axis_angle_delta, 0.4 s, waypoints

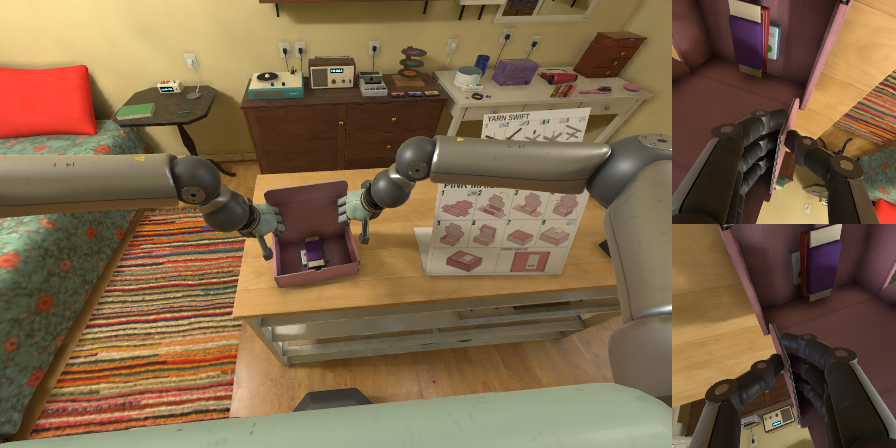R 590 -82 997, 46 26 -85, -4 96 27, 0, tips 0 -7 143, 23 5 146, 0 7 147, -23 9 147. L 565 134 999, 52 -13 -85, -18 95 -26, 0, tips 0 8 143, 23 -5 146, 0 -7 146, -23 -8 147. Base. Head -5 50. Camera 128 -6 1527, 63 -5 -77, -8 -100 0

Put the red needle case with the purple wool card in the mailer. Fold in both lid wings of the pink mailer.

right position: -2.5 -0.3 -2.7; rotation: 0.28 -0.95 0.15 15.6; thumb: 0.0 2.5 -1.5; index: 0.0 -1.2 -0.6; middle: 0.0 -1.7 -0.8; ring: 0.0 -1.9 -0.9
left position: -2.7 -0.4 -2.9; rotation: -0.06 -0.98 -0.17 15.7; gripper: 0.0; thumb: 0.0 -2.4 -1.4; index: 0.0 1.3 -0.7; middle: 0.0 1.4 -0.7; ring: 0.0 2.0 -1.0
base: 0.0 0.0 0.0
